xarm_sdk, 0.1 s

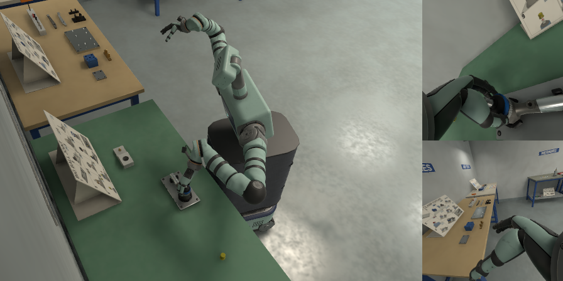R 358 -460 1148, 78 9 -62, 1 -99 -13, 81, tips 13 -10 103, 18 89 104, 3 90 105. L 452 320 898, 1 0 -100, -71 -70 0, 41, tips 13 -9 105, 21 -62 105, 4 -63 105. Base. Camera 717 1206 2235, -25 -62 -74, -95 30 8
right.set_servo_cartesian([358.1, -459.6, 1147.9, -168.5, -50.9, -8.3])
right.set_gripper_position(850)
right.move_thumb(12.6, -10.3, 103.3)
right.move_index(17.8, 89.0, 104.3)
right.move_middle(3.4, 89.6, 105.3)
left.set_servo_cartesian([451.6, 320.2, 897.6, -179.8, -0.2, -45.2])
left.set_gripper_position(431)
left.move_thumb(12.9, -9.3, 104.6)
left.move_index(20.5, -62.2, 105.4)
left.move_middle(4.4, -63.3, 104.8)
base.move(0.0, 0.0, 0.0)

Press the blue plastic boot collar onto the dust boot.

right.set_servo_cartesian([357.9, -459.6, 1147.7, -168.6, -50.9, -8.2])
left.set_servo_cartesian([451.2, 320.0, 897.4, -179.8, -0.2, -45.2])
left.set_gripper_position(465)
left.move_thumb(13.0, -7.4, 104.6)
left.move_index(19.4, -64.7, 105.4)
left.move_middle(4.4, -65.8, 104.8)
